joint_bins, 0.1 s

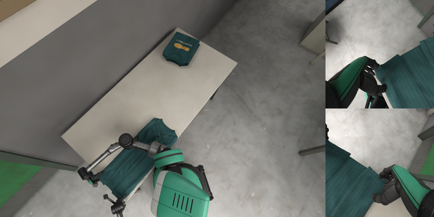R joints 92 40 -82 69 87 -87 -6, 572 -243 831, -50 -27 -82, 66 50 -56, 45, tips 15 15 125, 21 75 125, 4 75 125, -12 76 122, -28 77 109. L joints 97 23 -93 103 80 -83 122, 436 -57 830, -38 -44 -82, -66 -50 57, 43, tips 15 -18 124, 21 -76 125, 4 -77 125, -12 -76 122, -28 -77 109. Torso joints 182. Base. Camera 144 -68 2248, -10 -38 -92, -97 25 0

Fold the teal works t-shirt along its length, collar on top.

128 128 128 128 128 128 128 98 128 129 128 128 126 128 128 126 128 128 126 128 128 126 128 128 128 128 128 128 128 128 95 128 127 128 128 129 128 128 129 128 128 130 128 128 130 128 128 128 128 128
